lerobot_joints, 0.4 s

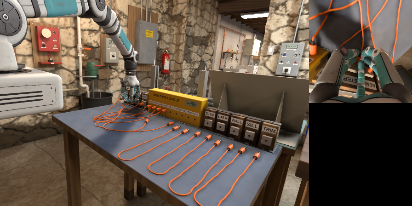R joints -25 64 57 0 57 -35, 701 297 815, 1 0 -100, 49 87 1, 20, tips 0 -19 146, 17 -5 146, 10 14 145, -9 16 145, -18 -7 146. Torso joints 664. Base. Camera 4 -519 1074, 72 65 -24, 68 -74 6
{"j1.pos": -24.9, "j2.pos": 64.4, "j3.pos": 57.2, "j4.pos": -0.3, "j5.pos": 57.4, "j6.pos": -35.3, "grip.pos": 13, "thumb_x.pos": 0.0, "thumb_y.pos": -18.9, "thumb_z.pos": 145.9, "index_x.pos": 17.3, "index_y.pos": -5.4, "index_z.pos": 145.8, "middle_x.pos": 10.3, "middle_y.pos": 13.6, "middle_z.pos": 145.4, "ring_x.pos": -8.7, "ring_y.pos": 16.5, "ring_z.pos": 145.5, "little_x.pos": -18.0, "little_y.pos": -7.1, "little_z.pos": 145.9, "t1.pos": 663.9, "forward.pos": 0.0, "left.pos": 0.0, "turn_left.pos": 0.0}

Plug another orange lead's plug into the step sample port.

{"j1.pos": -26.4, "j2.pos": 57.2, "j3.pos": 71.3, "j4.pos": -4.6, "j5.pos": 44.7, "j6.pos": -38.2, "grip.pos": 17, "thumb_x.pos": 0.0, "thumb_y.pos": -22.0, "thumb_z.pos": 146.5, "index_x.pos": 20.8, "index_y.pos": -7.0, "index_z.pos": 146.7, "middle_x.pos": 12.4, "middle_y.pos": 16.5, "middle_z.pos": 146.7, "ring_x.pos": -12.5, "ring_y.pos": 17.5, "ring_z.pos": 146.6, "little_x.pos": -20.4, "little_y.pos": -6.5, "little_z.pos": 146.3, "t1.pos": 663.8, "forward.pos": 0.1, "left.pos": 0.0, "turn_left.pos": 0.0}
